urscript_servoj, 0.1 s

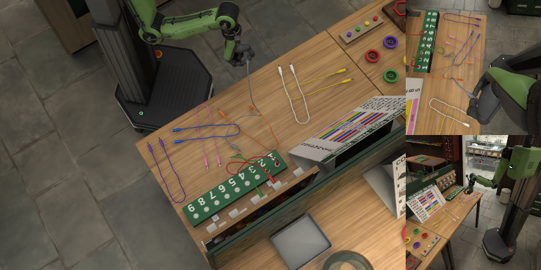R joints 8 7 113 -108 164, 485 -235 1059, 74 7 -67, -63 -30 -72, 1, tips 18 34 106, 19 55 107, 6 46 63, -10 44 56. Torso joints 933. Base. Camera 584 -1071 2512, -13 34 -93, 98 21 -6
servoj([0.1314, 0.1273, 1.9714, -1.8893, 2.8669])
rq_move(251)
set_thumb([0.018, 0.034, 0.106])
set_index([0.019, 0.055, 0.107])
set_middle([0.006, 0.046, 0.063])
set_ring([-0.010, 0.044, 0.056])
set_torso([0.933])
set_base([0.000, 0.000, 0.0000])

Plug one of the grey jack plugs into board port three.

servoj([0.0230, 0.1001, 1.9935, -1.8850, 2.8540])
rq_move(255)
set_thumb([0.018, 0.040, 0.103])
set_index([0.020, 0.046, 0.101])
set_base([0.000, 0.000, -0.0003])
